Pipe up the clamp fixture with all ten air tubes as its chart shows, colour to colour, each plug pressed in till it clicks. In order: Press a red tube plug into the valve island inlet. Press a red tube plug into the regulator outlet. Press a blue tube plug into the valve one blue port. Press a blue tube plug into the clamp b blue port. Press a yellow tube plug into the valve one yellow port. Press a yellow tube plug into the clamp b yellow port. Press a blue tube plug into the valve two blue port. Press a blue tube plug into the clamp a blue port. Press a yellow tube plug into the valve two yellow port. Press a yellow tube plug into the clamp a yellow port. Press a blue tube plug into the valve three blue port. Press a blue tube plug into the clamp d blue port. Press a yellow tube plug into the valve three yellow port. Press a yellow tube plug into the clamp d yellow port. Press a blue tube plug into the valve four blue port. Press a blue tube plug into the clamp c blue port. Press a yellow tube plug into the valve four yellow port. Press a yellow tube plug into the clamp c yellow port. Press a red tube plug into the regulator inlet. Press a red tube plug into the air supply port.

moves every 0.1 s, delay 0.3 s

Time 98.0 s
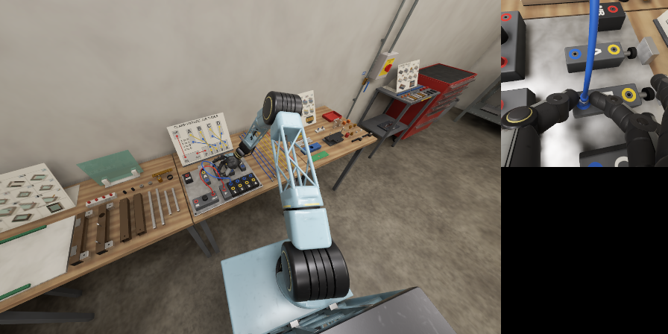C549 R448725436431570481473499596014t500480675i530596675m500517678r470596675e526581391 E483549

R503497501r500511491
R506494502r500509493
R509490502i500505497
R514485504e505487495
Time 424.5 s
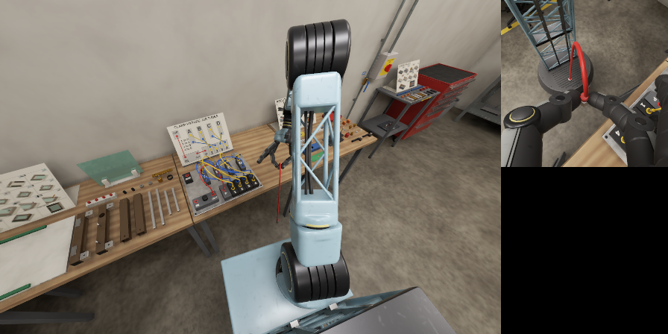C549 R533658393483575435403500524006t500484675i530600675m500513677r470606672e530529353 E483549

hold
hold
hold
hold
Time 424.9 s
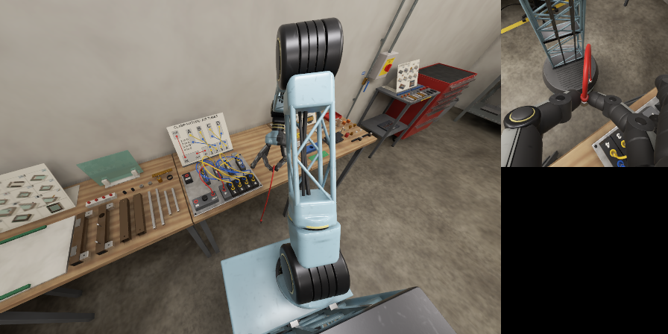C549 R528658390490575434401500515006t500484675i530600675m500513677r470606672e526529351 E483549

R475503490500488500500
R451506480500475500500
R437507474500469499500e459498487
R439507474500469500500e458499486
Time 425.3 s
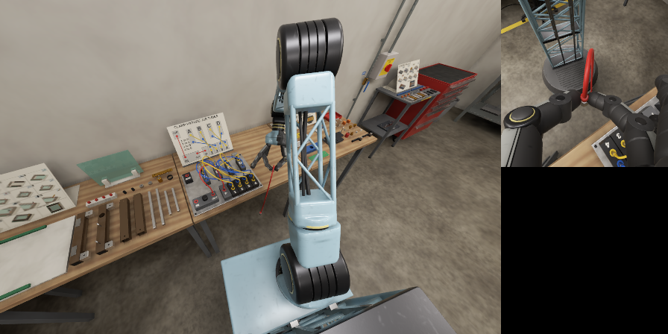C549 R528658390490574434401500515006t500484675i530600675m500513677r470606672e527529351 E483549

R443507475500469500500
R443508474500469500500
R440510472500470500500
R440513471499470500500
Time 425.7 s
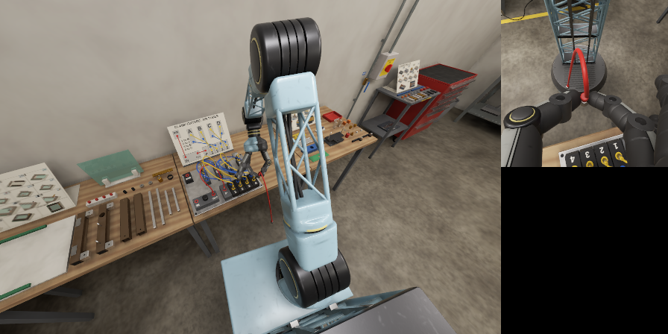C549 R507661382516574435403500476006t500484675i530600675m500513677r470606672e512528347 E483549

R442516471499470500500
R442519470500471500500
R442522469500472499500
R443524468499472499500e452520485
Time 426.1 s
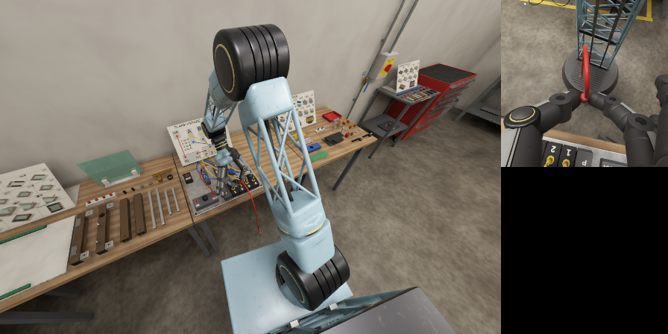C549 R483665371543574448423500436006t500484675i530600675m500513677r470606672e496530342 E483549

R444525468499472499500e451522482
R444525468500473499500e453523480
R445525470500473500500e455524479
R447525473500473500500e457525478
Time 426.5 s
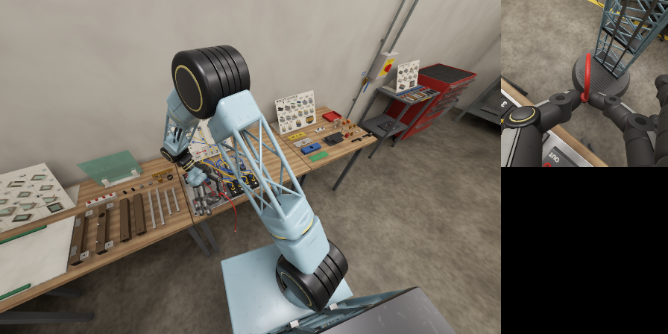C549 R458674359562573470457500410006t500484675i530600675m500513677r470606672e477537336 E483549

R452524481500474500500
R457522490501476500500
R463520504501478500500
R469518516501480501500
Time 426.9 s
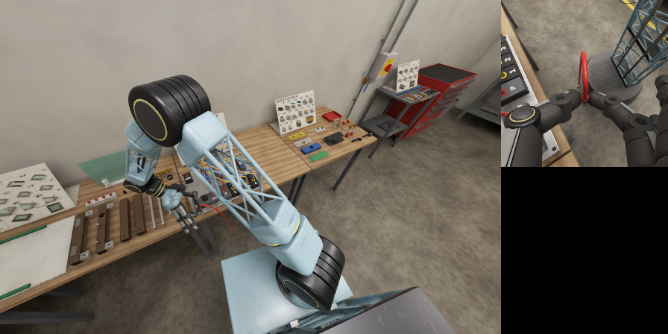C549 R435685347570571496495499400006t500484675i530600675m500513677r470606672e457547328 E483549

R476517528500482501500
R481515537500483501500
R484514543501484501500
R487514544501486502500
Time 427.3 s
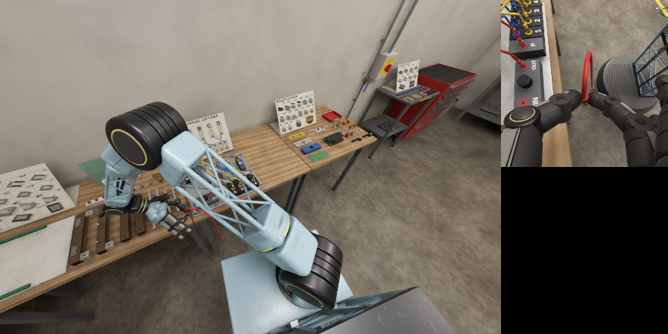C549 R418694348568571520528500404006t500484675i530600675m500513677r470606672e446558323 E483549

R492514542501488502500
R498514539501489501500
R503515534501491501500
R507515529500494501500
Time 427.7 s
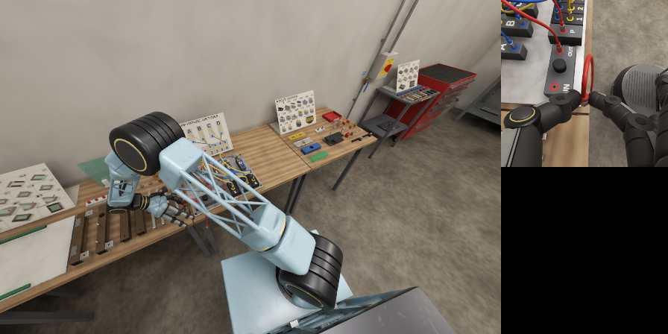C549 R410700364561571534549500413006t500484675i530600675m500513677r470606672e442564326 E483549

R512515523500497501500
R515514518
R514511513
R511509509
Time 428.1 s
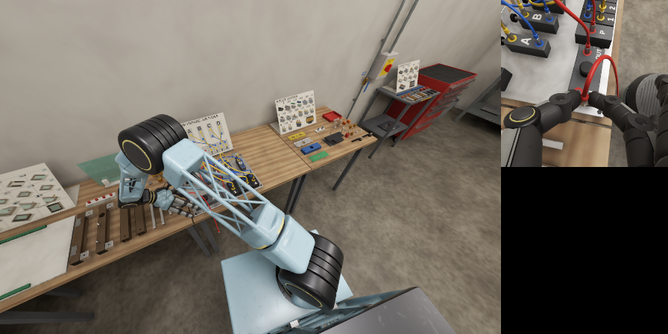C549 R410707378556571542560500420006t500484675i530600675m500513677r470606672e442569330 E483549

R508506506
R505504504
R503501502
hold
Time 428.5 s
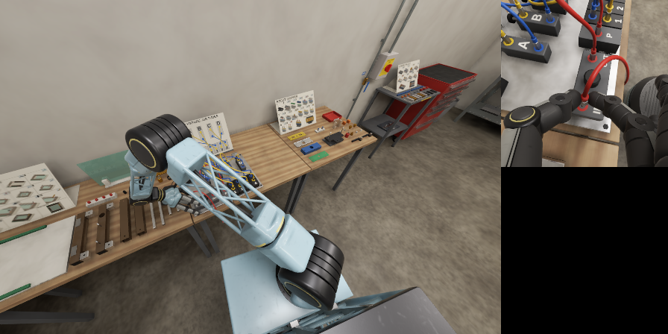C549 R415712384555572542560500420006t500484675i530600675m500514677r470606672e443570333 E483549

hold
hold
R500500500500499500500
hold
